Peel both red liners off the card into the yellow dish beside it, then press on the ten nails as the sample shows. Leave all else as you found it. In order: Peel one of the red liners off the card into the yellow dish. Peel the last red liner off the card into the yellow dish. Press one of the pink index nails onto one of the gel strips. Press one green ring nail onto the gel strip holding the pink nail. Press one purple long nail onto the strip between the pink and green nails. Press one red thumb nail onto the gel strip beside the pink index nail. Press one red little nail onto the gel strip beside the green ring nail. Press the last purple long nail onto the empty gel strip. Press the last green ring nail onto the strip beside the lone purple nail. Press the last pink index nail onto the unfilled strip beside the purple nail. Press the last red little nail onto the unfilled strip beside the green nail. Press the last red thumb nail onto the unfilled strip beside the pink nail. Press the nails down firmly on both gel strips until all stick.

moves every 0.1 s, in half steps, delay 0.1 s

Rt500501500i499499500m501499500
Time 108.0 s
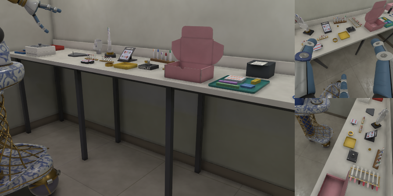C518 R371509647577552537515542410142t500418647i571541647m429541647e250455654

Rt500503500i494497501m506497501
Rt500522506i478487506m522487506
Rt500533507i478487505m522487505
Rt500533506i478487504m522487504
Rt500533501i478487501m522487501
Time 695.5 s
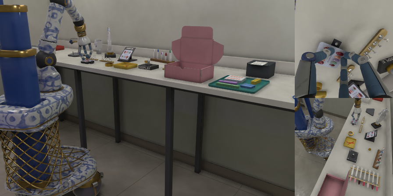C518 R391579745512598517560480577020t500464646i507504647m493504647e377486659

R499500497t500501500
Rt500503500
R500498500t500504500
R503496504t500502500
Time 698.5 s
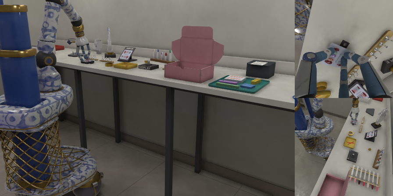C518 R389578739512598516560480577018t500466647i507504647m493504647e373484655

Rt500499499
R500500500t500498500
hold
hold
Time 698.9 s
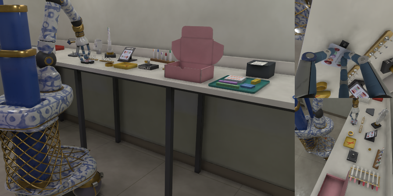C518 R389579739512598517560480577019t500465646i507504647m493504647e373484655

hold
hold
R498494499
R497488501
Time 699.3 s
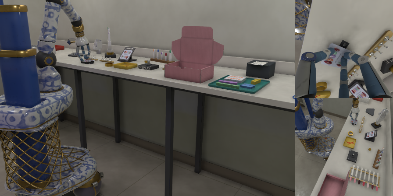C518 R389579739512598516560480577019t500465646i507504647m493504647e373484655

R501488512
R503494524
R502500530
R502504530
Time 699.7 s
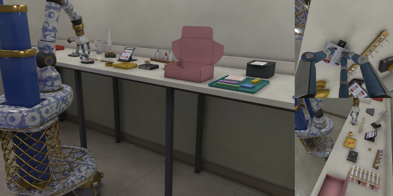C518 R389577743512598516560480577019t500464646i507504647m493504647e375485658

R501508521
R503510508
hold
R503502499
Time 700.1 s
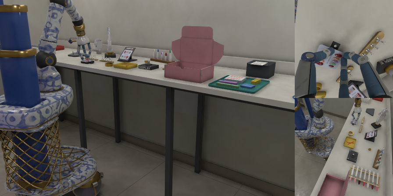C518 R389578746512598516560480577019t500464646i507504647m493504647e377486660

R502500496
R502500496
hold
R503500499
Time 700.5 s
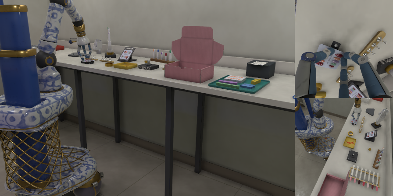C518 R390579746512598517560480577019t500464646i507504647m493504647e377486660

hold
hold
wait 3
R504498502
R509496505
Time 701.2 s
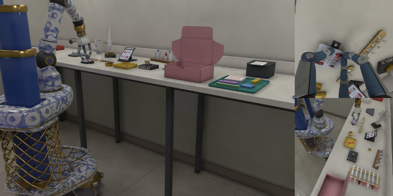C518 R390579746512598517560480577019t500464646i507504647m493504647e377486660

R512498502
R515500497e511502497
hold
hold
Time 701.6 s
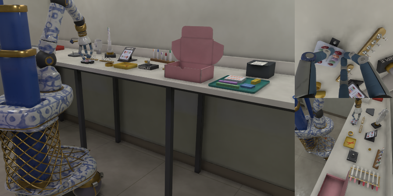C518 R393578746512598517560480577019t500464646i507504647m493504647e379486660

hold
hold
hold
R497496501
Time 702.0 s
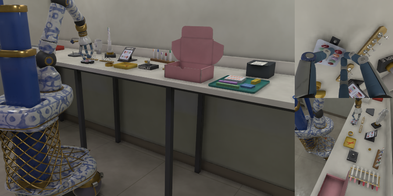C518 R393578746512598517560480577019t500464646i507504647m493504647e379486660

R493492501
R486494502
R482498500
R487504500
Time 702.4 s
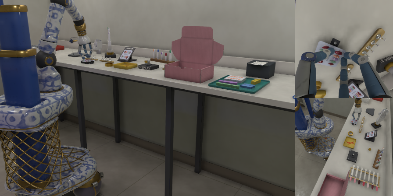C518 R390577746512598516560480577019t500464646i507504647m493504647e378486659

R493508501
hold
R500504500
R501500498
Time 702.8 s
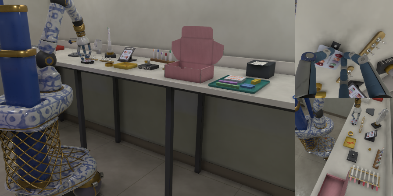C518 R389579746512598517560480577019t500465646i507504647m493504647e378486660

R501500498
R501500498
R501500498
Rt500500501
R503500499
Rt500501501
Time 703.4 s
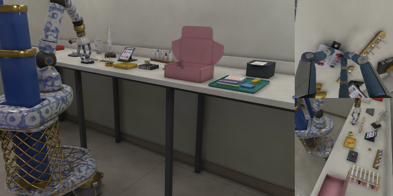C518 R390579745511598516560480577019t500465647i507504647m493504647e378486660

R503500499
R501500498t500500499
hold
R501500498t500498499
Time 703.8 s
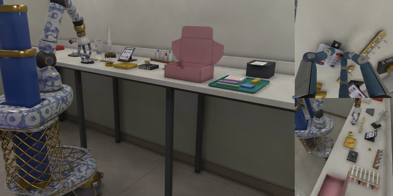C518 R390579745511598516560480577018t500466647i507504647m493504647e377486659

hold
R501500498t500499501
hold
hold
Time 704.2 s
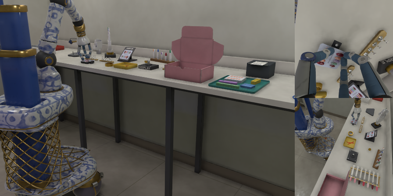C518 R390579745512598517560480577019t500464646i507504647m493504647e377486659

Rt500501500
hold
hold
Rt500501499
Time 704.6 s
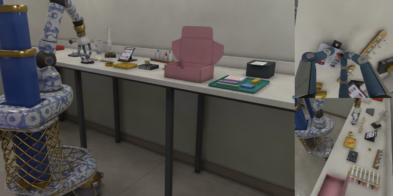C518 R390579745512598516560480577019t500465647i507504647m493504647e377486659

Rt500500499
hold
R499498502t500499501
R500496504t500499501
R500492504
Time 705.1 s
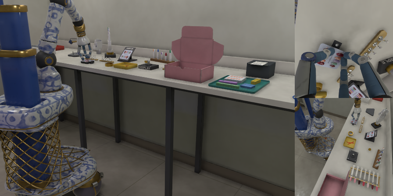C518 R390578745512598516560480577019t500465646i507504647m493504647e377486659

R505492503
R508494502
R511498501
R511500501
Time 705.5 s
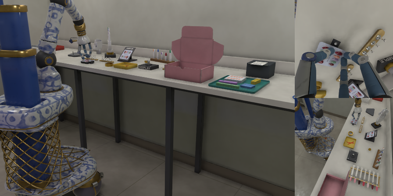C518 R391577746512598516560480577019t500464647i507504647m493504647e378486659

R510502498
hold
R503502499
hold
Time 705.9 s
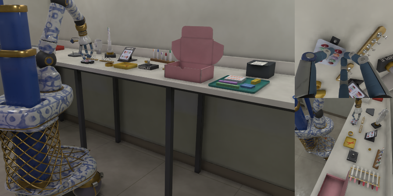C518 R393577746512598517560480577019t500464647i507504647m493504647e378486660

hold
hold
R496498500
R488496501
R482496500
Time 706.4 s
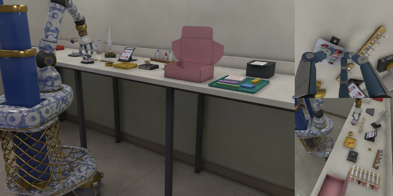C518 R392578746512598517560480577019t500464647i507504647m493504647e378486659

R479500496
R486504497
R492508498
R498508499
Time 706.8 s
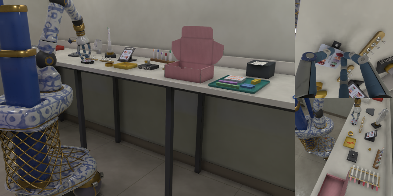C518 R389578745512598517560480577019t500464647i507504647m493504647e377486659

hold
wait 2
R503502499
hold
Rt500500499
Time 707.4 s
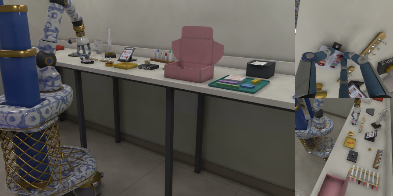C518 R389579745511598516560480577019t500465646i507504647m493504647e377486659

R503500499
hold
R501500498
Rt500499501
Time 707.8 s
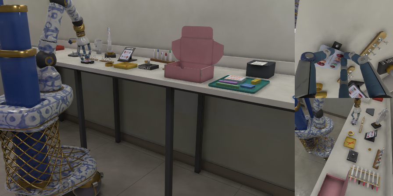C518 R389579745512598516560480577019t500465646i507504647m493504647e377486659

hold
hold
Rt500500501
Rt500500501
